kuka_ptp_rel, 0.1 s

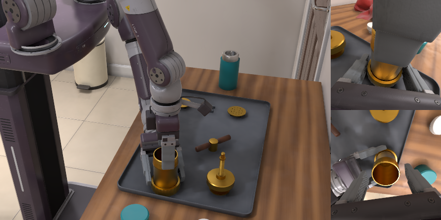R joints 20 36 30 86 0 28 140, 448 -328 116, 0 0 -100, 34 -94 0, 80. L joints -48 75 41 35 155 40 13, 445 -325 33, 39 -83 -40, -91 -42 0, 73. Torso joints 798. Base. Camera 643 -1090 749, -21 81 -55, 97 25 0

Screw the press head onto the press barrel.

R: PTP_REL {A1 -0.20, A2 -0.97, A3 -0.85, A4 -0.09, A5 0.02, A6 1.82, A7 -9.04}
L: GRIP(63.3)
